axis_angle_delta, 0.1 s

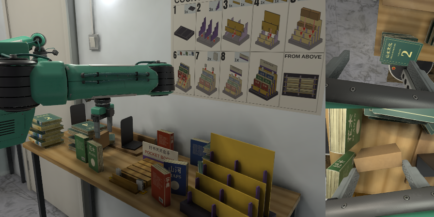R 484 13 903, -2 1 -100, 93 37 -1, 82. L 442 491 1095, 1 0 -100, 0 -100 0, 110. Base. Camera -147 -945 1283, 70 67 -24, 69 -73 -1

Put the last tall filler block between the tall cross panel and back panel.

right position: -0.1 -0.5 5.1; rotation: -0.04 0.06 -1.00 1.0; gripper: 7.6
left position: 0.0 0.0 0.0
base: 0.0 0.0 0.0
